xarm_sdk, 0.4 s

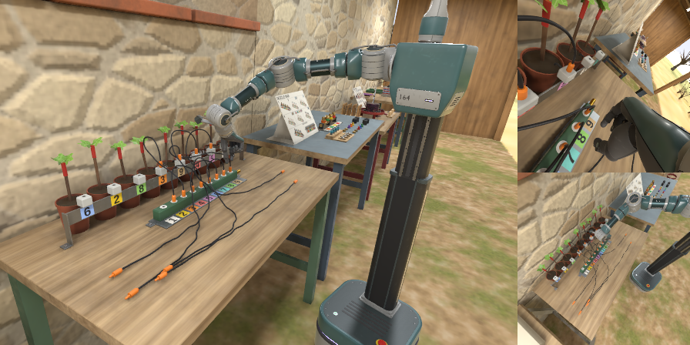R 399 -561 127, -1 2 -100, -94 -35 0, 11, tips 15 29 125, 15 66 125, 7 44 74, -10 40 66, -21 39 58. Base. Camera 1205 360 558, -68 -63 -37, -70 72 6
arm.set_servo_cartesian([398.5, -561.5, 126.8, -180.0, 1.3, -69.7])
arm.set_gripper_position(99)
arm.move_thumb(15.1, 28.8, 124.5)
arm.move_index(15.1, 66.4, 125.5)
arm.move_middle(6.5, 43.6, 74.0)
arm.move_ring(-9.7, 40.1, 66.1)
arm.move_little(-21.0, 38.8, 58.1)
base.move(0.0, 0.0, 0.0)

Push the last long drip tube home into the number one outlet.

arm.set_servo_cartesian([402.1, -512.6, 140.5, -180.1, 8.8, -98.8])
arm.set_gripper_position(96)
arm.move_thumb(15.1, 28.4, 124.4)
arm.move_index(15.2, 65.4, 125.5)
arm.move_middle(6.4, 43.9, 73.6)
arm.move_little(-20.9, 38.8, 59.0)
base.move(0.0, -0.1, 0.0)
